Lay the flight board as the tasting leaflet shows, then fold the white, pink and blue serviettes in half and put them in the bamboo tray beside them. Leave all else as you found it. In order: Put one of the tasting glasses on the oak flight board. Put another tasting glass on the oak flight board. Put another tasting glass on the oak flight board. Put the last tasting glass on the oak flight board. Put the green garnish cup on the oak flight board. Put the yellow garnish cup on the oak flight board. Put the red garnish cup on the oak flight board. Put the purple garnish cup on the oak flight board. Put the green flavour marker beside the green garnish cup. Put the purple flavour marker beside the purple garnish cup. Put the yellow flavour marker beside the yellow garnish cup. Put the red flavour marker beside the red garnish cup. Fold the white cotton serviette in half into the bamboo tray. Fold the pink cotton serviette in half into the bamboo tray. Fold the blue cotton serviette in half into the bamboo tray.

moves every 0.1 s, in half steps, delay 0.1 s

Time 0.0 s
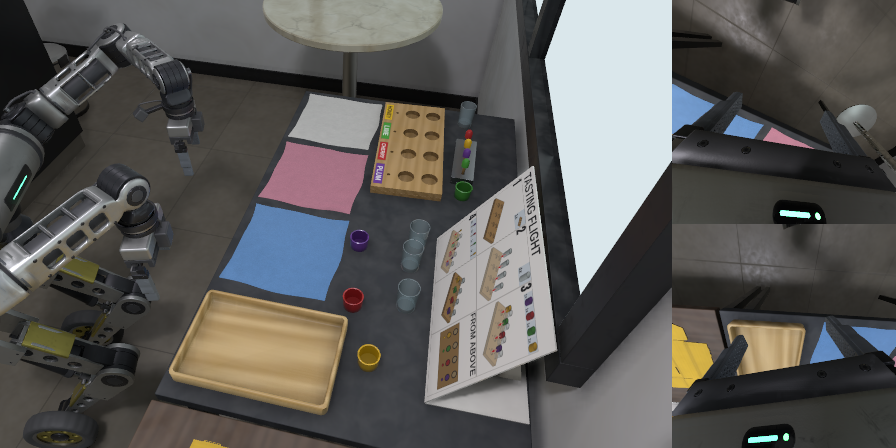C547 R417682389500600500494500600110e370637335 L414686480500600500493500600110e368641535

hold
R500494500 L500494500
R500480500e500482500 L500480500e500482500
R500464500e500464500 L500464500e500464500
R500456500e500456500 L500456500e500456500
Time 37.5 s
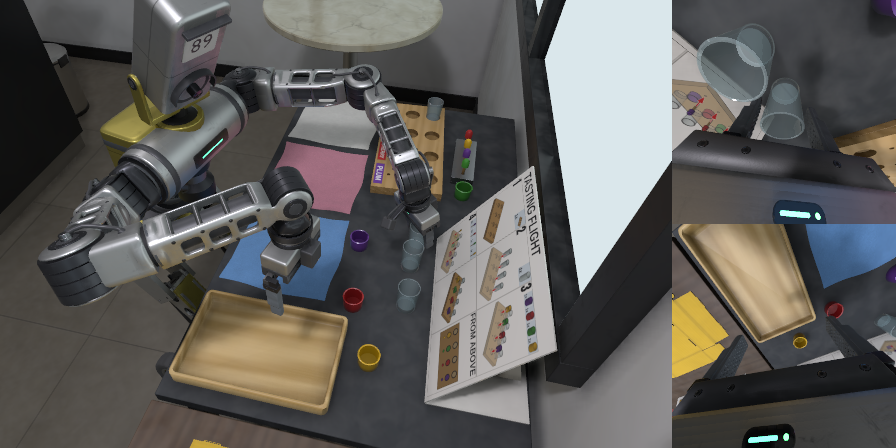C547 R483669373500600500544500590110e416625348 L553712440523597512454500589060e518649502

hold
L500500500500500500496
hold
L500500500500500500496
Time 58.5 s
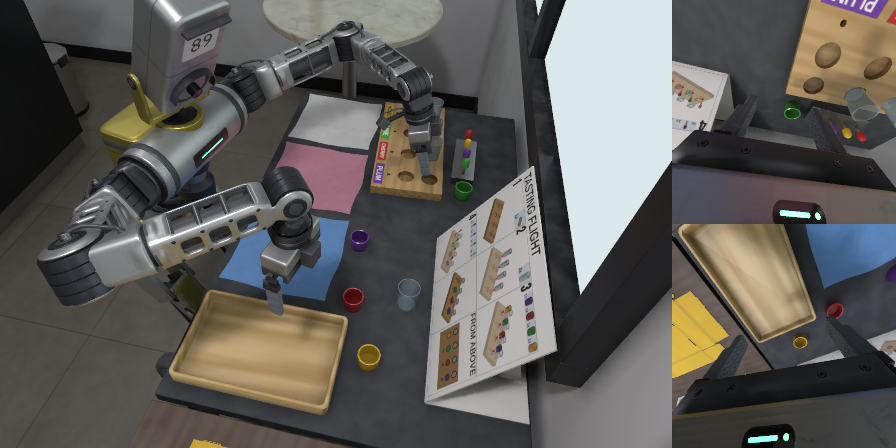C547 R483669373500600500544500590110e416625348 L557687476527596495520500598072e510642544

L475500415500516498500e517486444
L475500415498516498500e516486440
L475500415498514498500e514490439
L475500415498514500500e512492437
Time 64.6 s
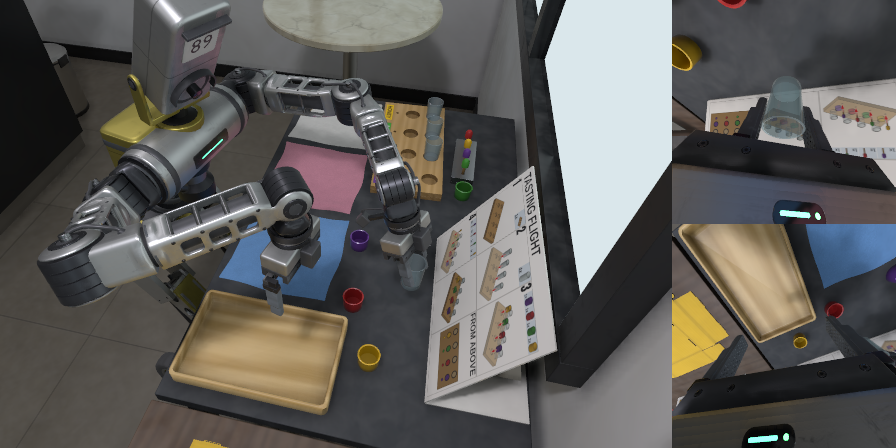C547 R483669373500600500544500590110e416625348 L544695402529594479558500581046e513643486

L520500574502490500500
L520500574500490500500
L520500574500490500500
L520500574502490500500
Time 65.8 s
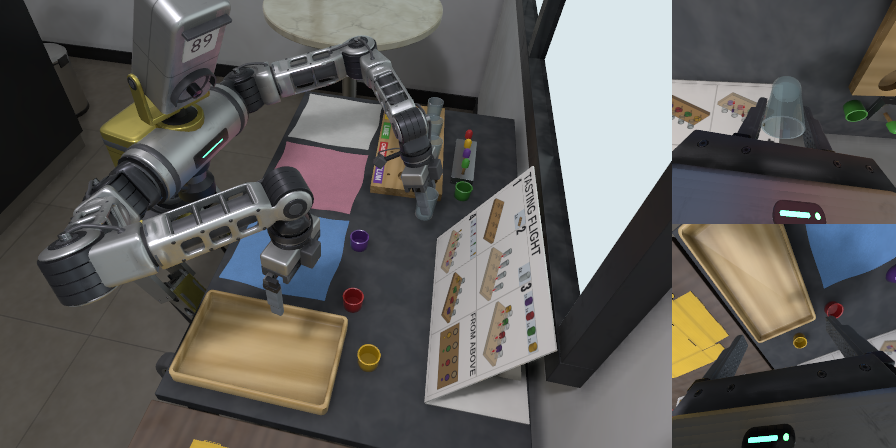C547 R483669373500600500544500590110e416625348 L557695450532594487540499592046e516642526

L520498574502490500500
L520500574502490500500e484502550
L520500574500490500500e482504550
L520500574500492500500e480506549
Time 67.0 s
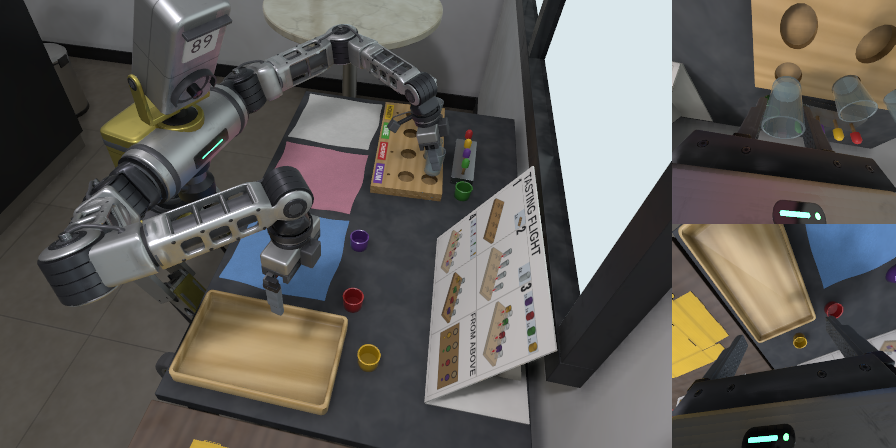C547 R483669373500600500544500590110e416625349 L569699492533594493522499597046e506648553

L500518500
L500516498
L500510498
hold
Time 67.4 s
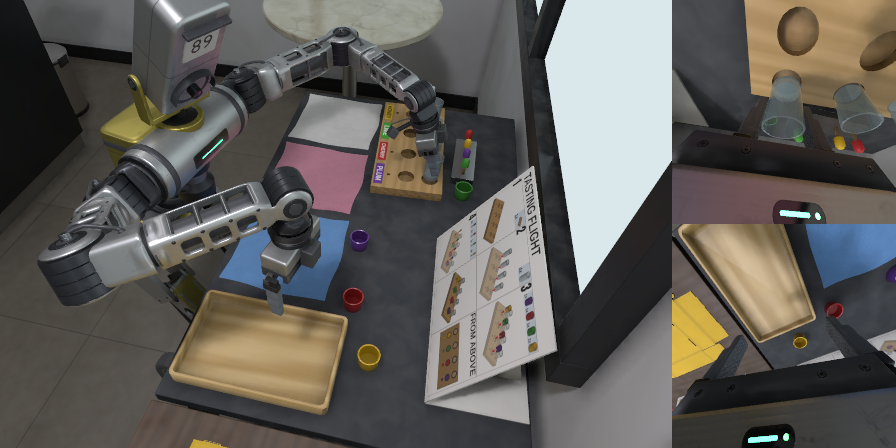C547 R483669373500600500544500590110e416625349 L569704493533594493522499598046e506650553

hold
L498500502
L496502501
hold
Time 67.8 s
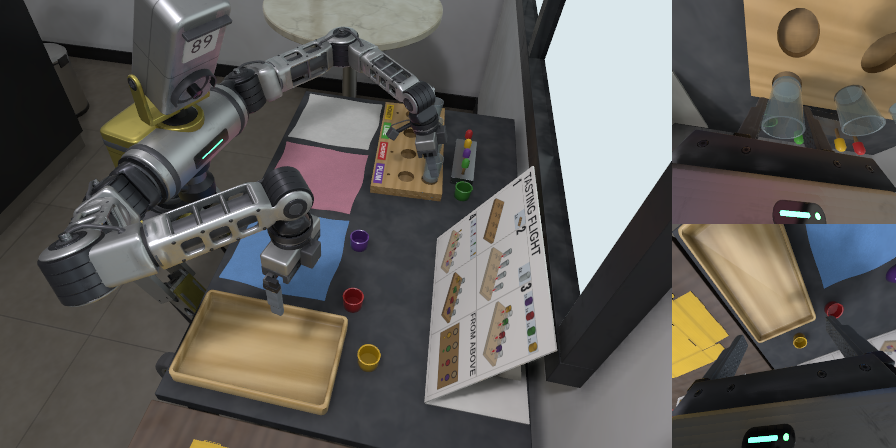C547 R483669373500600500544500590110e416625349 L568704493533594493522499598046e506650553

L498502500
L500506500
L500508500
L500508500
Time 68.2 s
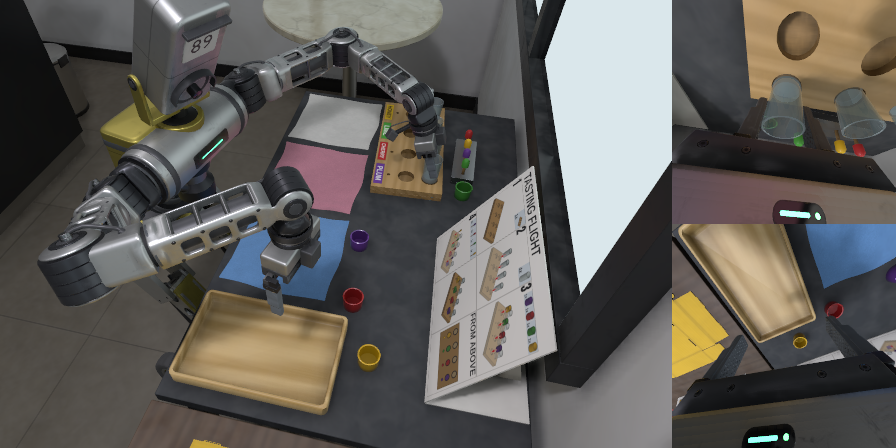C547 R483669373500600500544500590110e416625349 L568705493533594493522499598046e506650554

L500508500
L500508500
L500508500
L500508500
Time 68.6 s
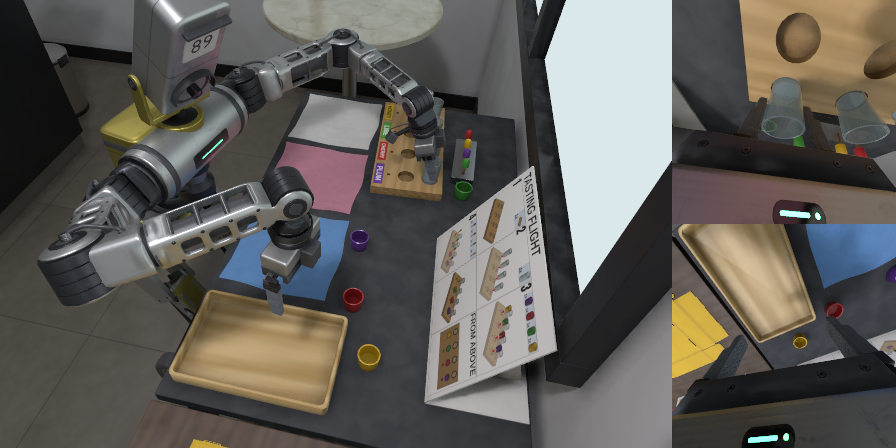C547 R483669373500600500544500590110e416625349 L568707493533594493522499598046e506651553

L500508500
hold
hold
hold
L500500500500500500523
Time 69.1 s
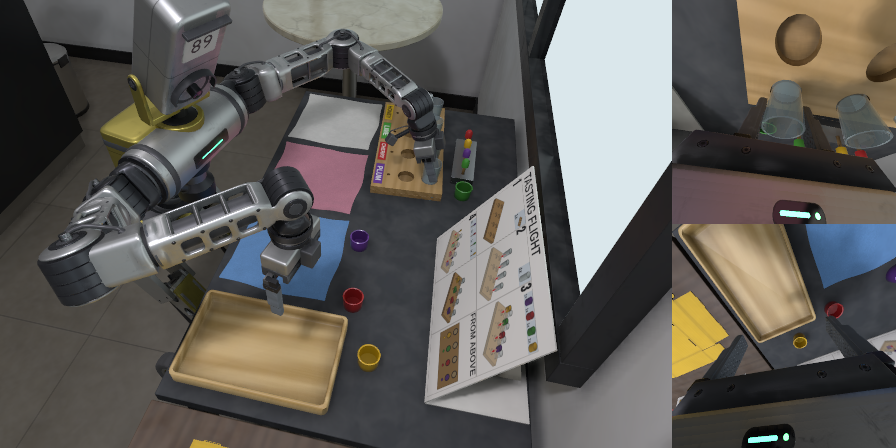C547 R483669373500600500544500590110e416625349 L568709493533594493522499597046e506651553

hold
hold
hold
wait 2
L500490500
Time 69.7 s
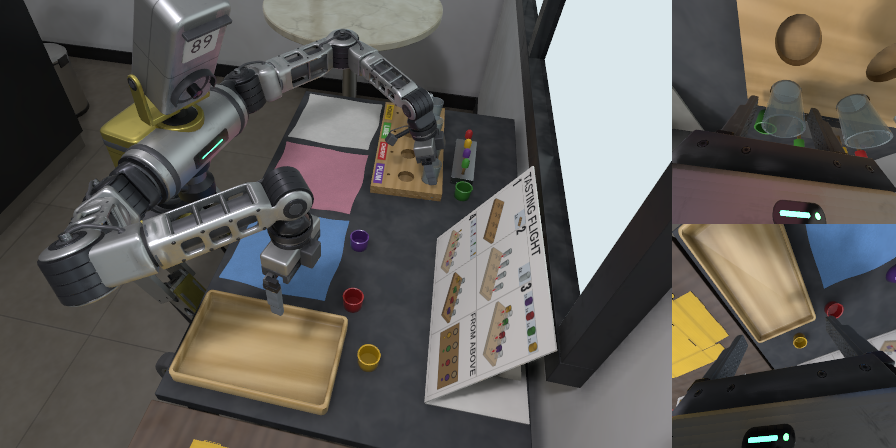C547 R483669373500600500544500590110e416625349 L568709493533594493522499598069e506651553

L500478500
L500468500
L500460500e498482500
L500456500
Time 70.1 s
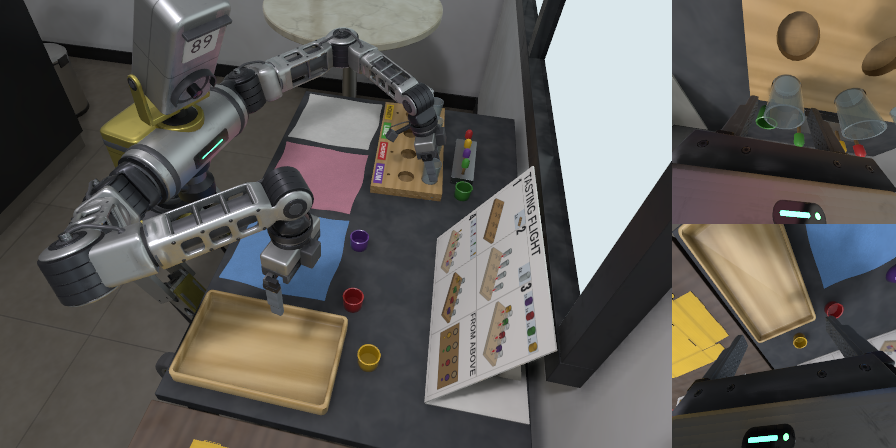C547 R483669373500600500544500590110e416625348 L568703493533594493522499598069e506649553

L500454500
L502450498500498500500
L505448497500494500500
L511460492500484500500
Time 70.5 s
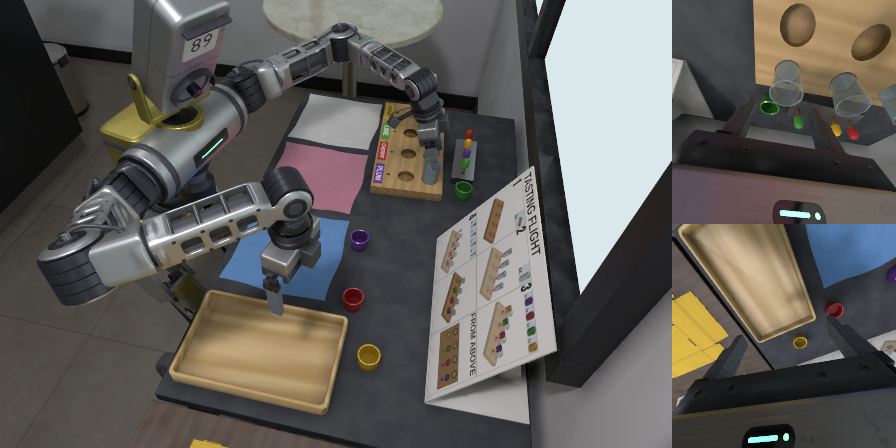C547 R483669373500600500544500590110e416625348 L568694493533594494522499598069e506647553

L520476487500474500497
L525488486500468502500
L525496486498468502500
L525500486500468500500e514486462
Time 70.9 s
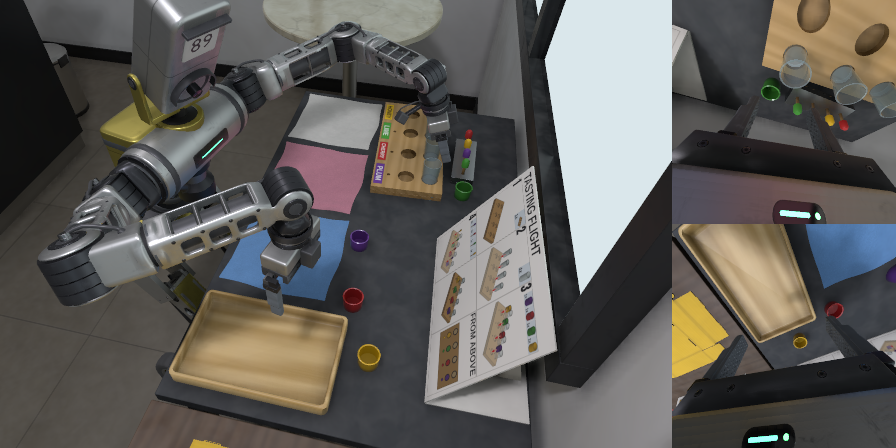C547 R483669373500600500544500590110e416625348 L572687490533594499504499600066e509643547

L525502486500468500500
L523500485500468500500
L523502485500468502497
L525502486500470502500
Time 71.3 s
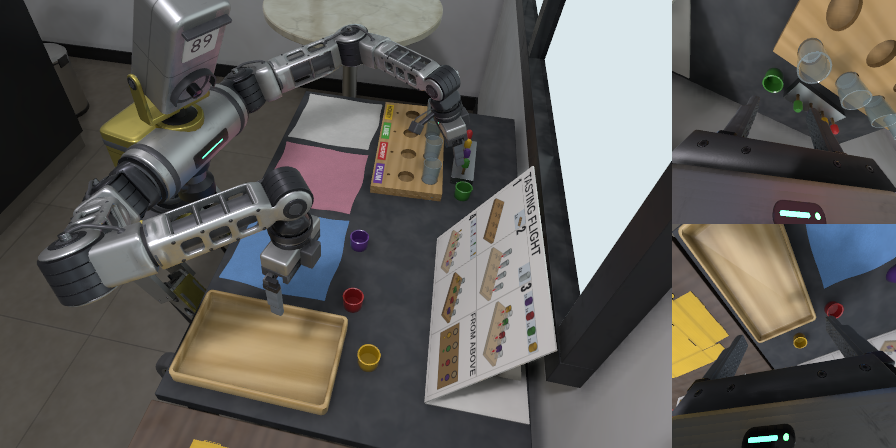C547 R483669373500600500544500590110e416625348 L578688487532595507479500598066e513641537

L525502486498470500500
L523506485498468500500
L521516485500470500500
L516532488500478500500
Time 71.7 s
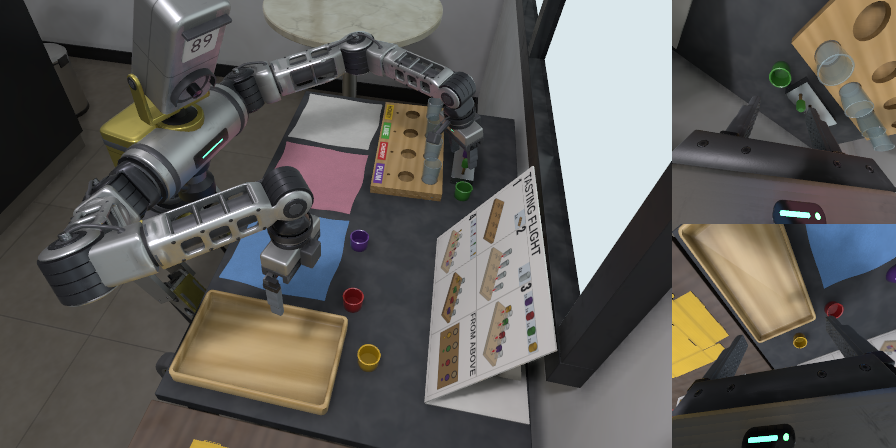C547 R483669373500600500544500590110e416625348 L583688484528595513456501590063e516641527

L509546495500488500500
L504544499
L502536500e502508500
L500530500
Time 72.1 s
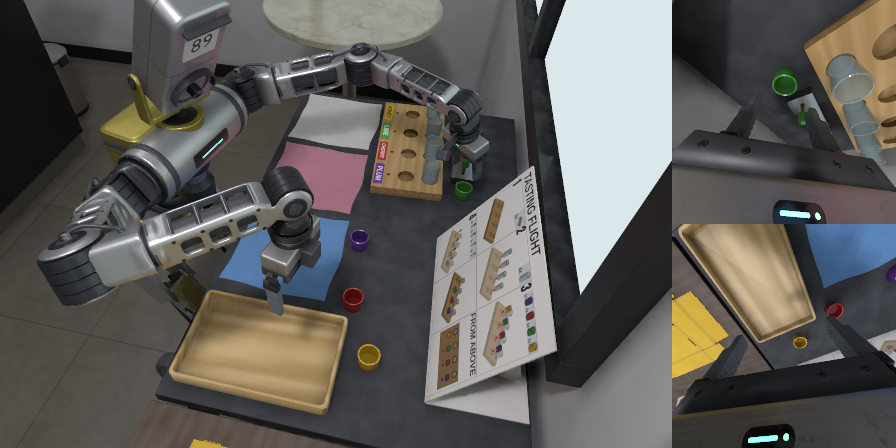C547 R483669373500600500544500590110e416625348 L585697482526595517446500584063e518645522

L500528500
L500526500
L500522500
hold
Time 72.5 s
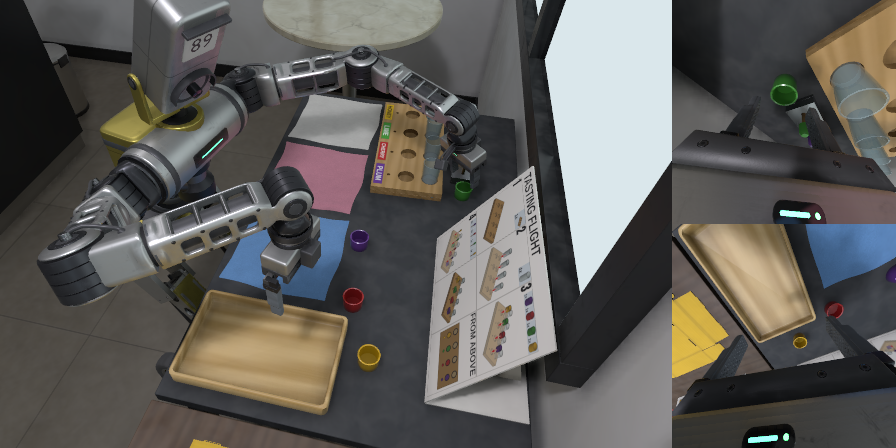C547 R483669373500600500544500590110e416625348 L585703482527595517447500585063e518647522

L500504500
hold
hold
L502508502
L504516503
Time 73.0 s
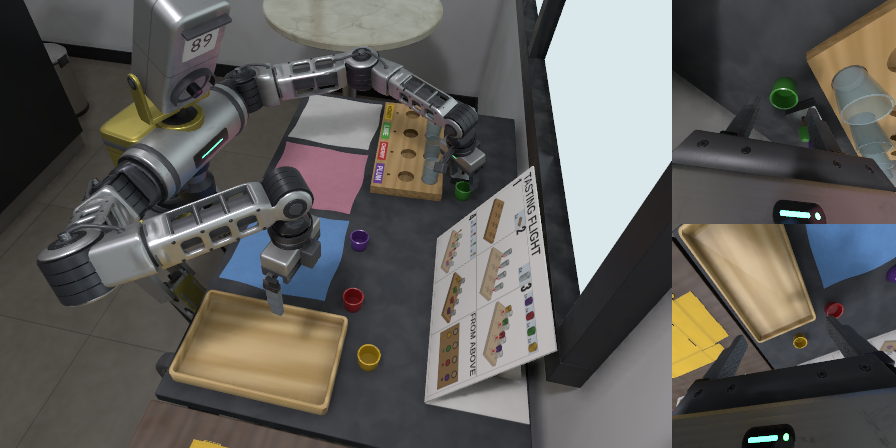C547 R483669373500600500544500590110e416625348 L585705482527595516447500585063e518648522

L505520505
L505522505
L505524505
L507524505500498502500
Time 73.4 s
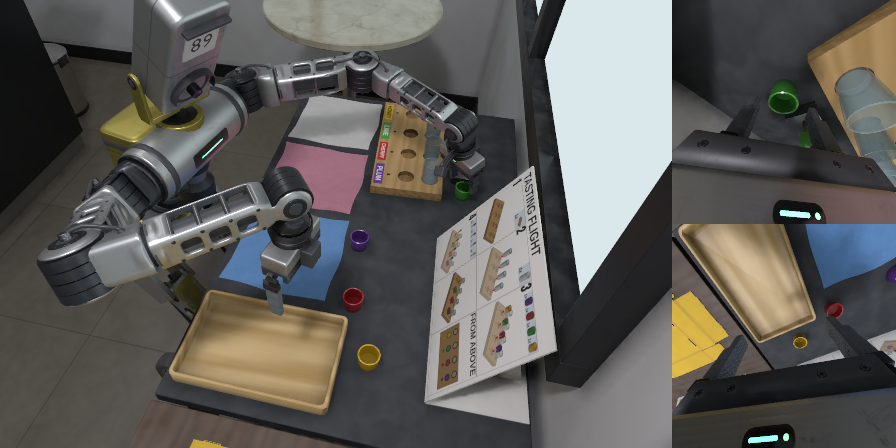C547 R483669373500600500544500590110e416625348 L586709483527595516447500585063e518650522

L506522503
L504518503
L504510501
hold
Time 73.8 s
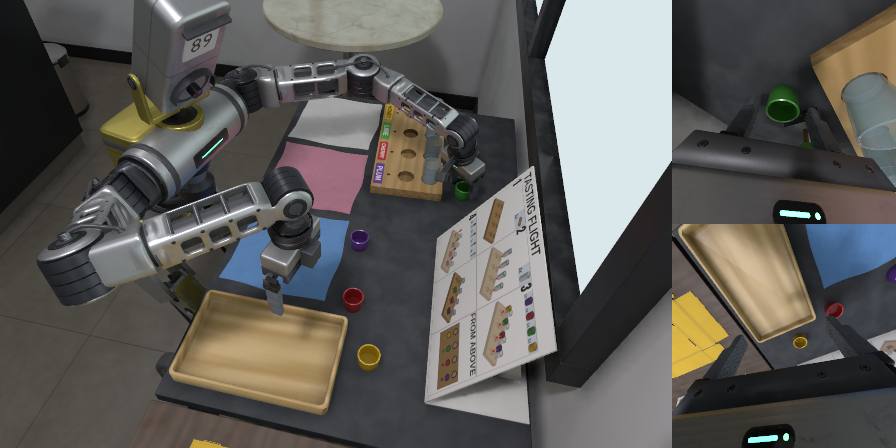C547 R483669373500600500544500590110e416625348 L588714484525595516446500584063e519653521

L500500500
hold
L500500500500500500496
L500500500
hold
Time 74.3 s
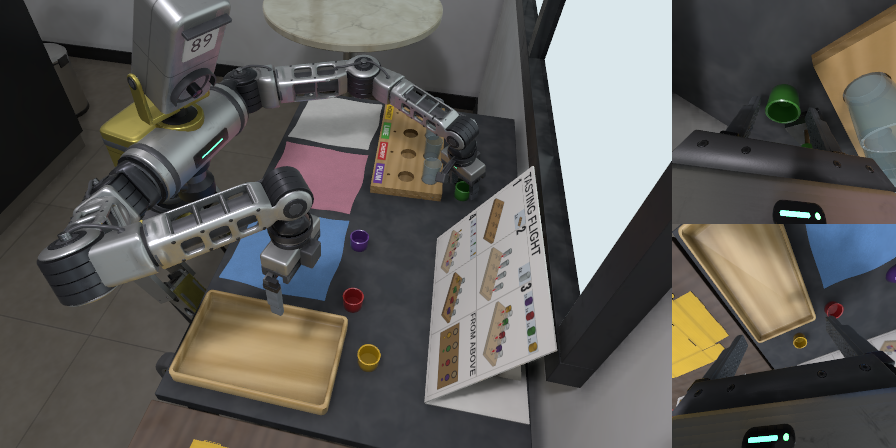C547 R483669373500600500544500590110e416625348 L588714484526595516446500584062e519653521

L500500500500500500496
hold
L500500500500500500496
hold
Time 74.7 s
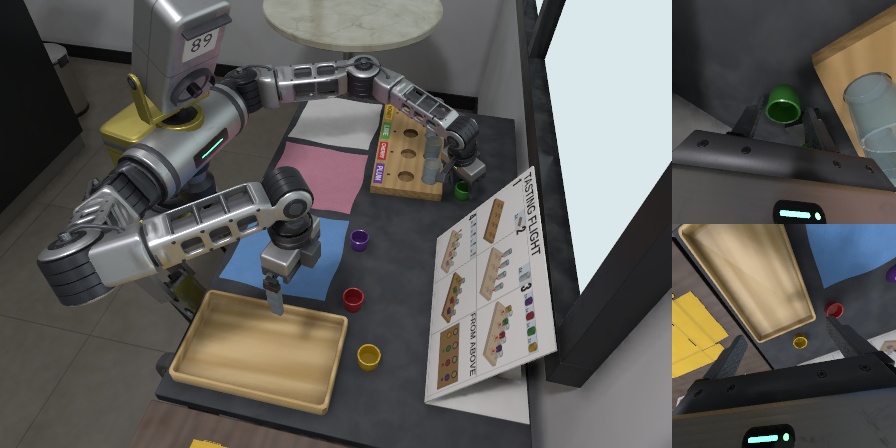C547 R483669373500600500544500590110e416625348 L588714484526595516446500584051e519653521

L500500500500500500496
hold
L500500500500500500496
hold
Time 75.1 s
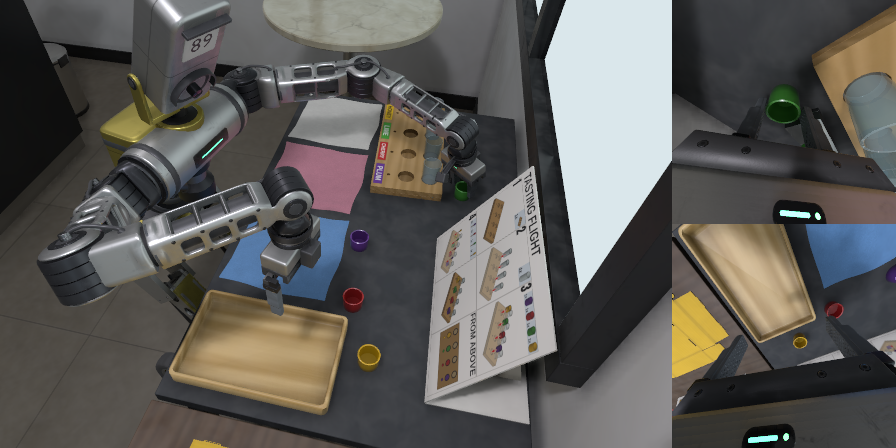C547 R483669373500600500544500590110e416625348 L588714484526595516446500584047e519653521

L500500500500500500496
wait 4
L500488500
L498476500
L500466500
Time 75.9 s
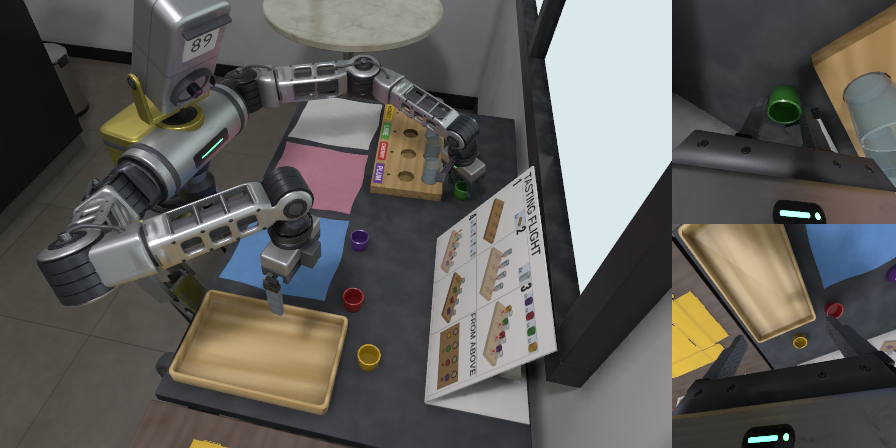C547 R483669373500600500544500590110e416625348 L588713484526595516446500584044e519653521

L500458500
L500448500
L500436500e494466497
L500430500
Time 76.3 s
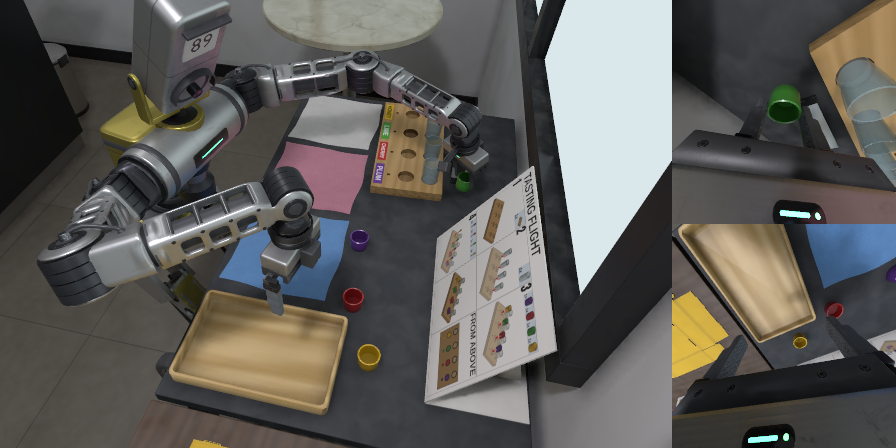C547 R483669373500600500544500590110e416625348 L588704484526595516446500584044e518649521

L500430502
L497432506500502500500
L492438515500504500500
L484460536500508500500
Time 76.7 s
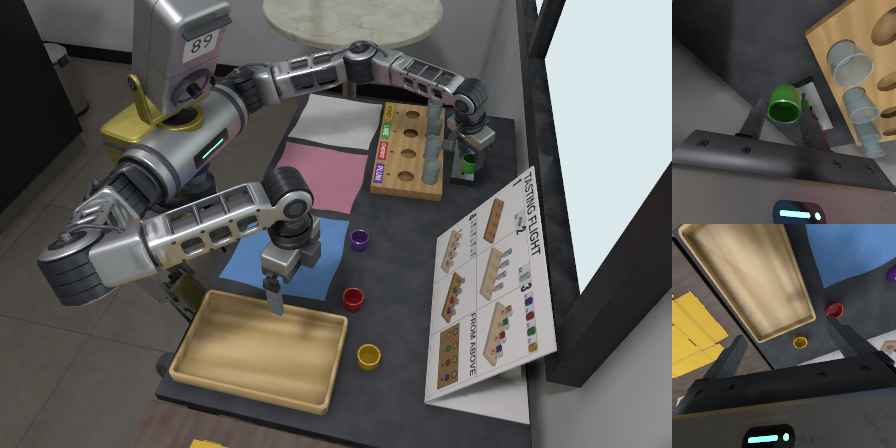C547 R483669373500600500544500590110e416625348 L587689485526595516447500585044e517642521

L477484555502514500500
L471496564502516500500
L471498564500516500500e473498581
L471500564500516500500
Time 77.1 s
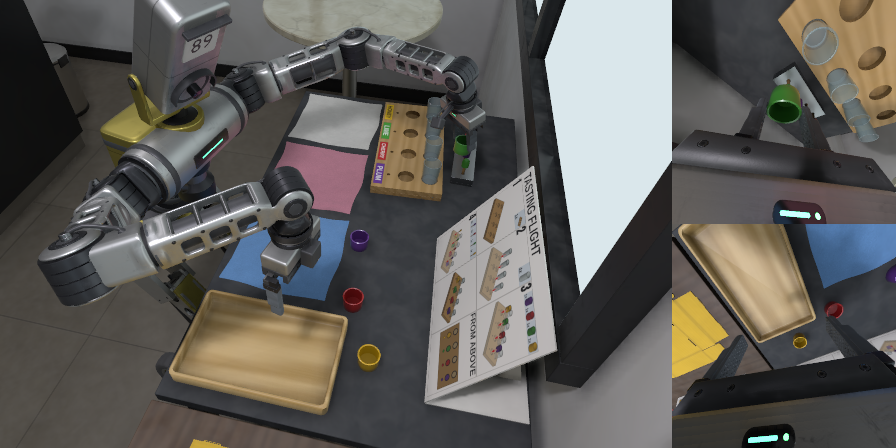C547 R483669373500600500544500590110e416625348 L582683497528595514456500590044e512640539

L471500564500514502500
L471500564500514502500
L472500562500516500500
L472500562500516500500
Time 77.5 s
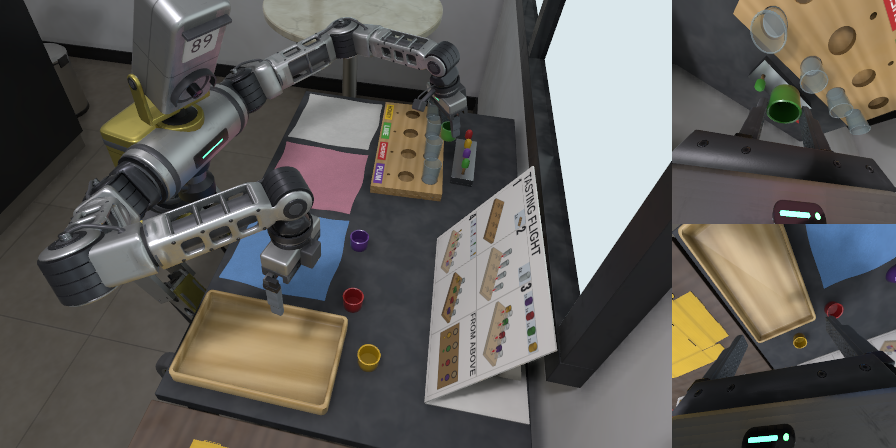C547 R483669373500600500544500590110e416625348 L576683510529595511466500594044e507642550

L471500564502516500500
L471500564502516500500
L472500562500514500500
L472500562500514502500
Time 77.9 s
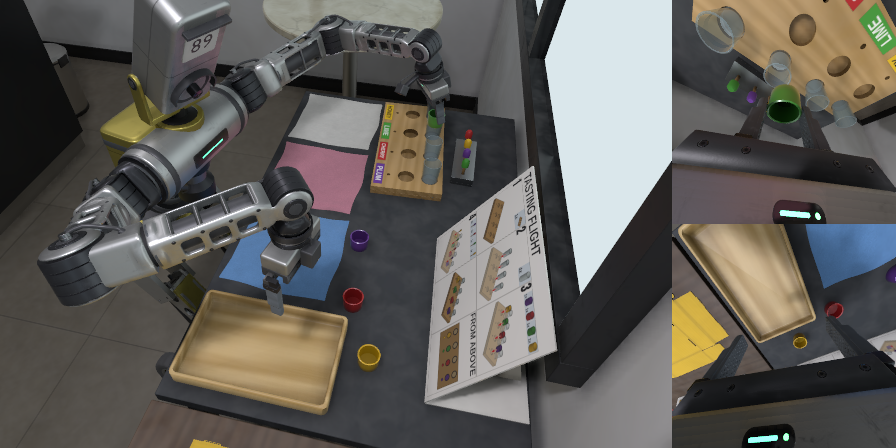C547 R483669373500600500544500590110e416625348 L570683524530595507478499598044e498647563

L471500564500516502500
L471500564500516500500
L472506560500514500500
L478526547502510500500
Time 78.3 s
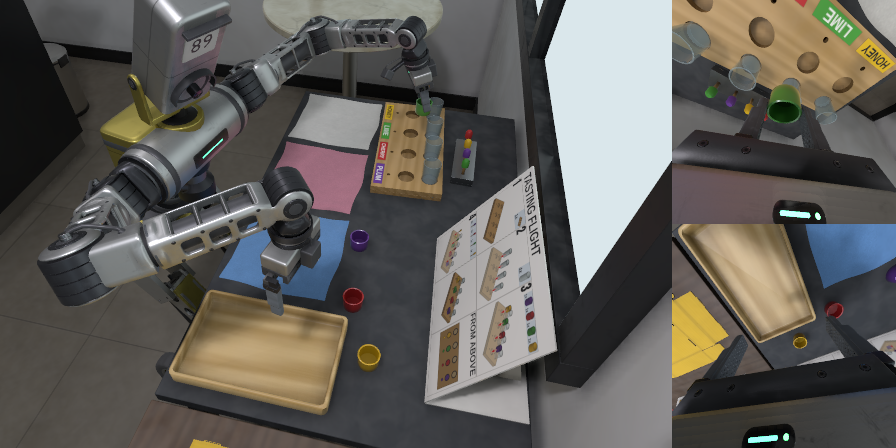C547 R483669373500600500544500590110e416625348 L562683539531595503491500600044e486654574

L487548530502508500500
L493562515
L497564504
L500554500
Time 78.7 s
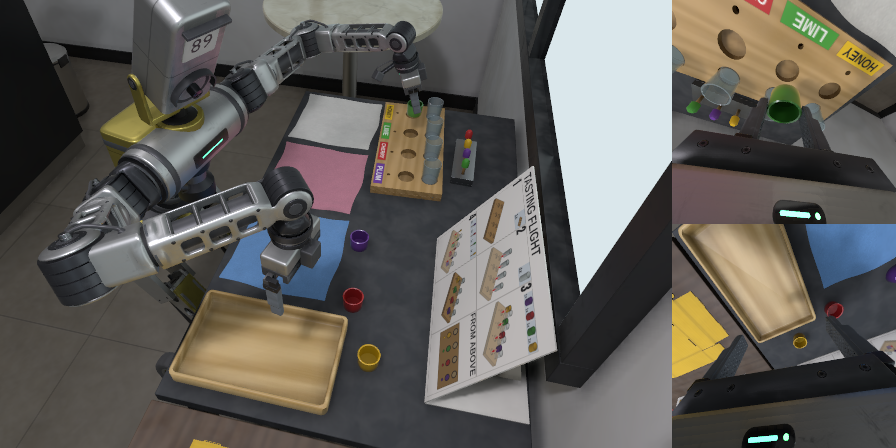C547 R483669373500600500544500590110e416625348 L560693545530595502496499600044e481658577

L500542500
L500530500
L500524500
L500520500
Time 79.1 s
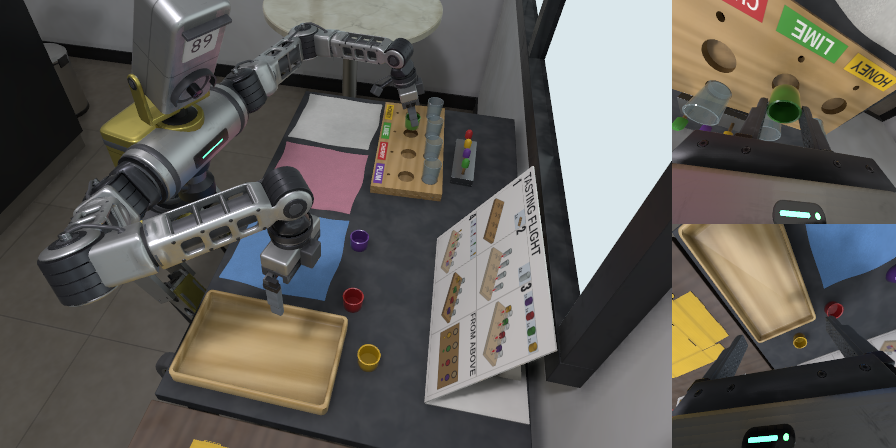C547 R483669373500600500544500590110e416625348 L560703545530595502496499600044e480659578

L500518500
hold
hold
L500500500
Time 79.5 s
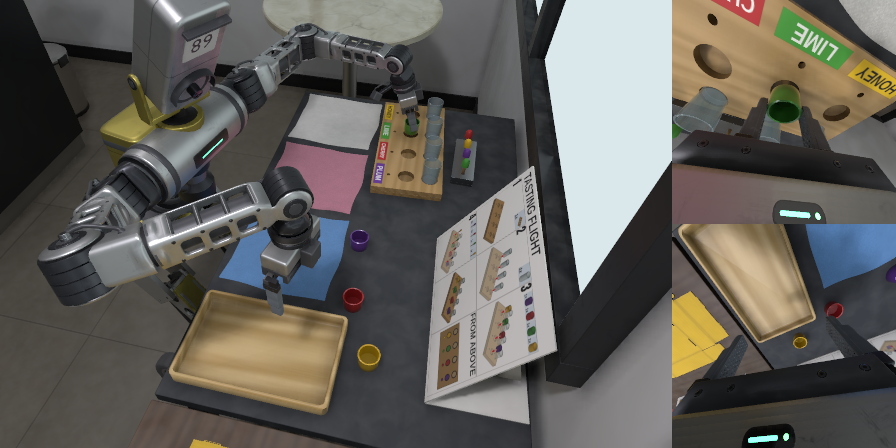C547 R483669373500600500544500590110e416625348 L560706545530595502496499600044e479659578

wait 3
L498502498
L498506498
L500508500
L500510500
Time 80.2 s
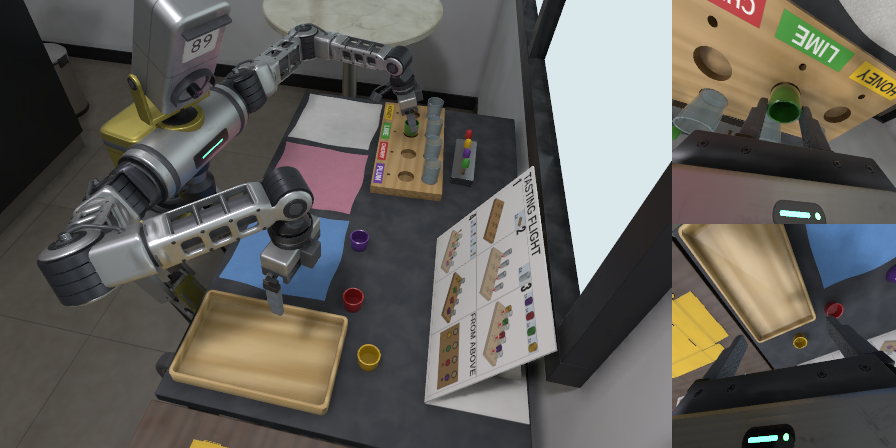C547 R483669373500600500544500590110e416625348 L559707545530595502496499600044e479659578

L500510500
L500508500
L500508500
L500510500
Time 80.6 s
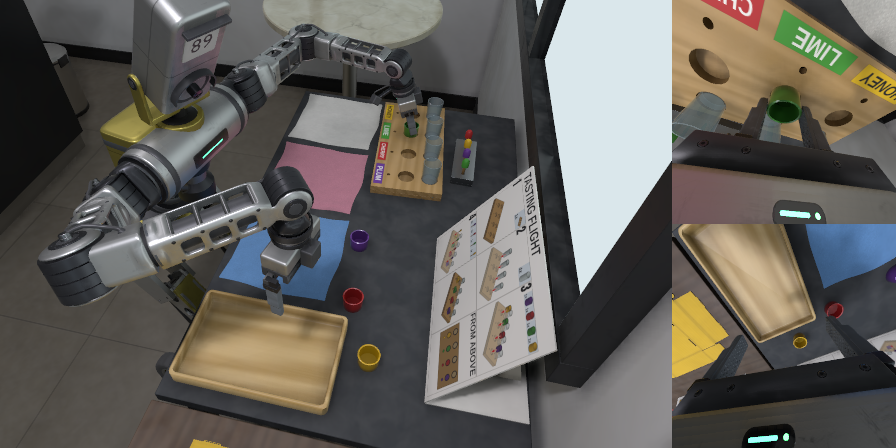C547 R483669373500600500544500590110e416625348 L559709545530595502496499600044e479659578

L500510500
hold
hold
hold
L500500500500500500518
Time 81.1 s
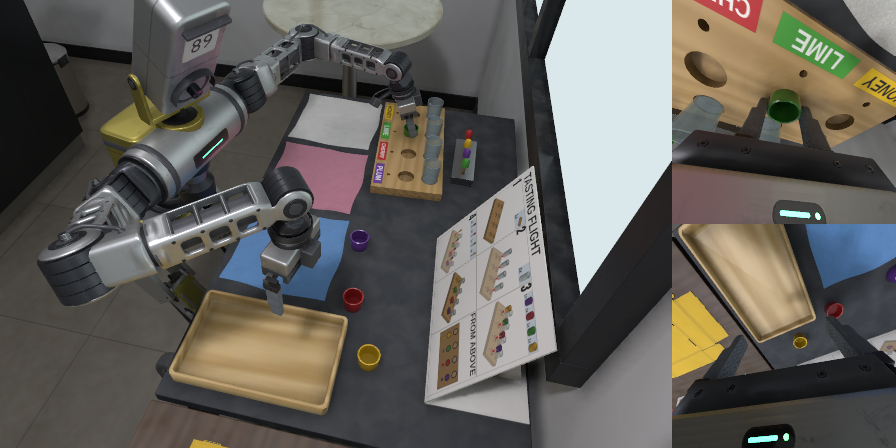C547 R483669373500600500544500590110e416625348 L559711545530595502496499600044e479659578

hold
hold
hold
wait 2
R494500497 L498488500
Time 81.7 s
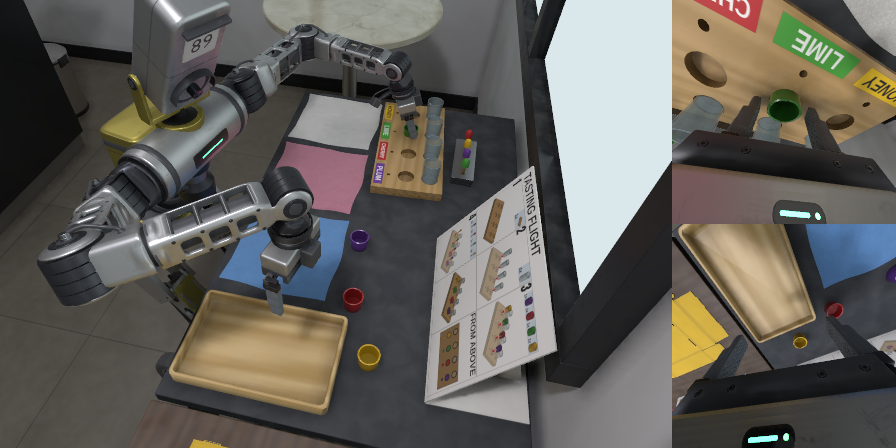C547 R483669373500600500544500590110e416625348 L559711545530595502496499600062e479659578

R489500494 L496476501
R481502491 L496466501
R478502488 L494462499
R474502486 L492456499
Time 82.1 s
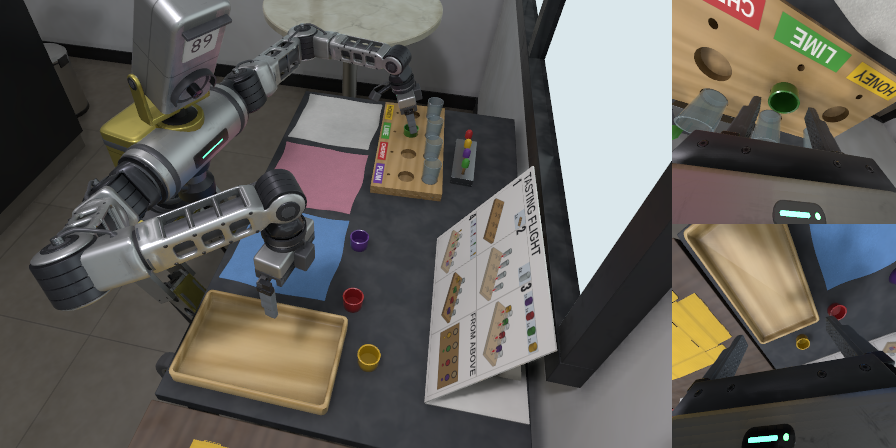C547 R480669371500600500544500590110e413626347 L559705545531595502496499600062e479659578

R470502485 L490454496
R453502476 L488454484500502500500
R440504470 L485458467500506498500
R451504476 L477474444498510498500
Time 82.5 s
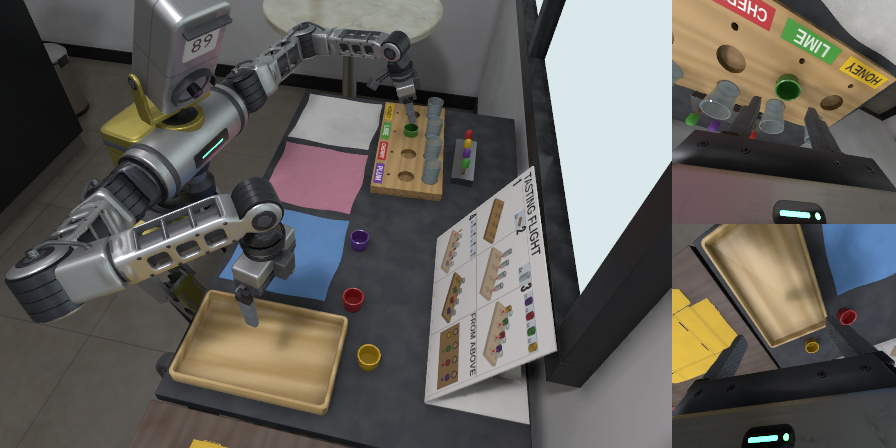C547 R471670367500600500544500590110e406629345 L556695543531595501497499600062e479659578

R474500486 L473490427498512498500
R491500494 L473498419498514498500
L473498417498514498500
L473498417498514498500
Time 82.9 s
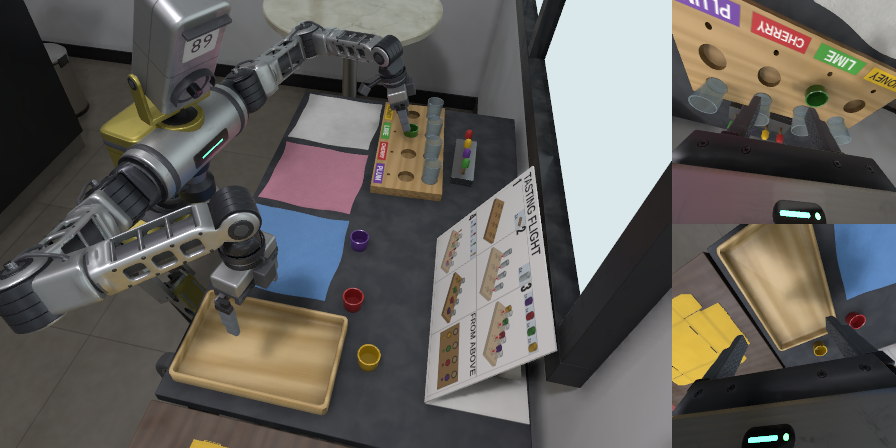C547 R465670364500600500544500590110e399632343 L550693526533594497507500600062e481657577

R500500500e500500500 L473498417498514498500e527480482
Re498494502 L471498416498514498500e530474479
L471496416499514496500
L471500416498514498500
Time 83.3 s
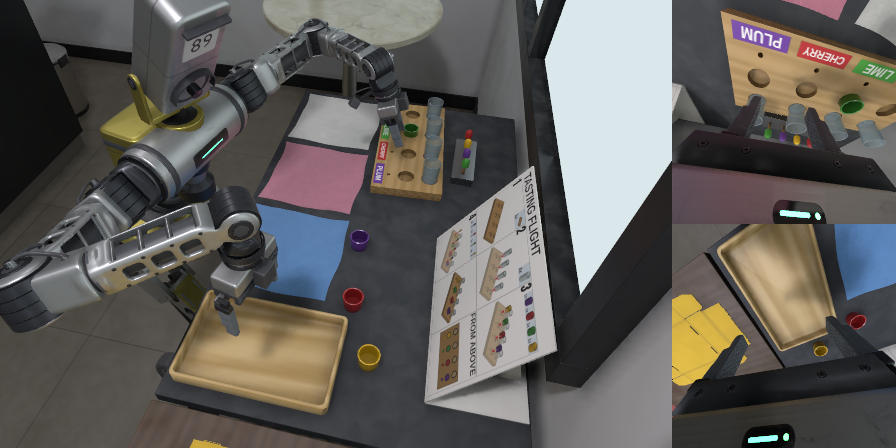C547 R465670364500600500544500590110e398632343 L544692508535594493517501598062e488653573

L473498417498514498500
L471498416498514498500
L471498416498514498500
L473498419498514498500e538472452
